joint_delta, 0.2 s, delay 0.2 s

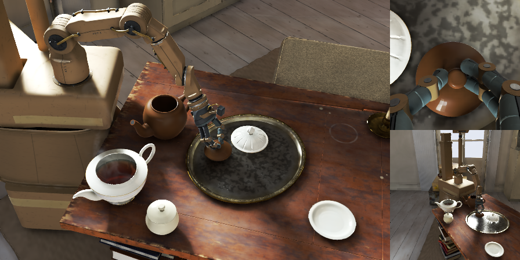R joints 8 65 85 90 -22 32, 510 -130 482, 47 -40 -79, -57 -82 8, 12, tips 0 -13 122, 10 12 123, -10 14 124. Torso joints 110. Camera 482 -1122 1543, -3 70 -71, 100 6 1

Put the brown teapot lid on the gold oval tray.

R500540474457499546488t500512495i500493497m500489496
